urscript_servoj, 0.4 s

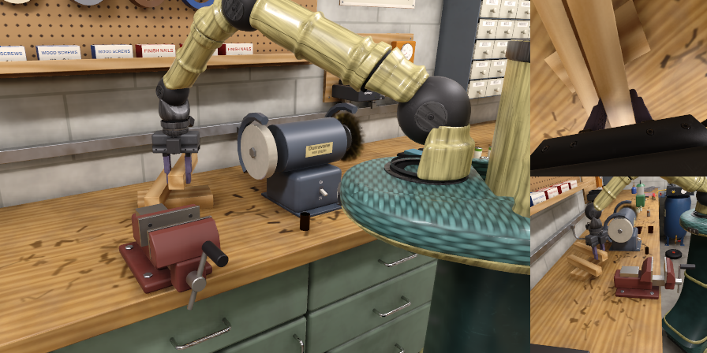R joints 11 58 -16 77 18 48 45, 622 -198 1007, 0 0 -100, -97 -23 0, 38. Torso joints 830. Camera 179 754 1366, 21 -92 -33, -98 -22 0
servoj([0.1879, 1.0117, -0.2741, 1.3449, 0.3184, 0.8332, 0.7796])
rq_move(168)
set_torso([0.830])

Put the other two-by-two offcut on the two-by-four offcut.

servoj([0.1877, 1.0337, -0.2695, 1.3591, 0.3251, 0.7855, 0.7753])
rq_move(254)
